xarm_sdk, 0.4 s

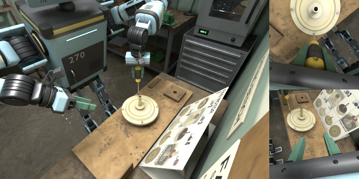R 447 -202 290, 34 70 -63, 93 -15 34, 46. L 405 103 223, 0 0 -100, -78 -63 0, 32. Base. Camera 807 -335 694, -50 51 -69, 73 69 -2
right.set_servo_cartesian([447.2, -202.0, 289.9, 151.4, -44.6, 101.7])
right.set_gripper_position(359)
left.set_servo_cartesian([404.9, 103.2, 223.0, 180.0, 0.0, -51.2])
left.set_gripper_position(247)
base.move(0.0, 0.0, 0.0)

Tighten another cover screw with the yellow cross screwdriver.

right.set_servo_cartesian([447.1, -202.1, 288.7, 151.6, -44.6, 101.6])
left.set_servo_cartesian([406.1, 104.4, 222.6, 180.0, 0.0, 1.8])
left.set_gripper_position(3)
base.move(0.0, -0.1, 0.0)
